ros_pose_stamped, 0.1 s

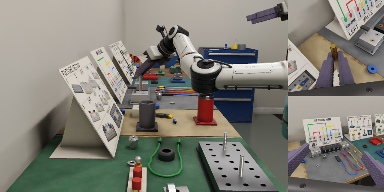R 320 -356 422, 96 0 -29, -3 -100 -8, 128. L 710 38 192, 74 -23 -63, -30 -96 1, 11. Base. Camera 129 1167 380, 43 -87 -22, -89 -45 1
right_pose: {position: {x: 0.3203, y: -0.3557, z: 0.4223}, orientation: {x: -0.803, y: 0.037, z: -0.595, w: 0.025}}
right_gripper: {position: 0.1280}
left_pose: {position: {x: 0.7104, y: 0.0377, z: 0.1922}, orientation: {x: 0.892, y: -0.133, z: 0.428, w: 0.068}}
left_gripper: {position: 0.0108}
base: {forward: 0.0000, left: 0.0000, turn_left: 0.000}

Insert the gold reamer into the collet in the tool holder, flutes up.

right_pose: {position: {x: 0.3200, y: -0.3557, z: 0.4224}, orientation: {x: -0.803, y: 0.037, z: -0.595, w: 0.025}}
left_pose: {position: {x: 0.6773, y: 0.0328, z: 0.2292}, orientation: {x: 0.889, y: -0.148, z: 0.426, w: 0.075}}
left_gripper: {position: 0.0003}
